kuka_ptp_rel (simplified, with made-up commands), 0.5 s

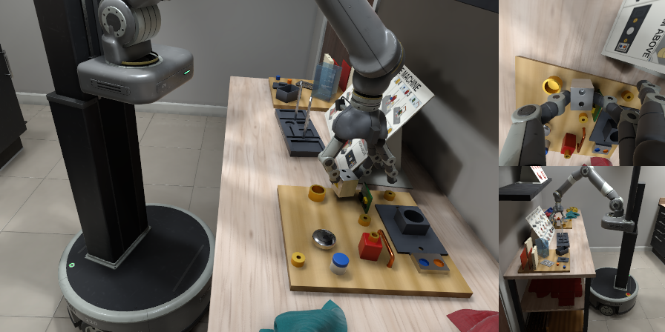R joints 2 42 -6 90 -7 54 -59, 671 -66 883, 3 2 -100, 84 54 4, 33, tips 0 -30 175, 30 103 173, 0 27 178, -30 102 173. Torso joints 747. Base. Camera 642 -781 1329, -24 80 -55, 94 34 8

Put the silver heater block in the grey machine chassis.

PTP_REL {A1 -2.74, A2 -9.25, A3 -3.25, A4 -3.96, A5 -5.74, A6 15.95, A7 -2.89}
GRIP(18.3)
SET_index({index_x 0.0, index_y -8.8, index_z 4.0})
SET_ring({ring_x 0.0, ring_y -4.2, ring_z 1.2})
SET_torso({t1 -0.9})
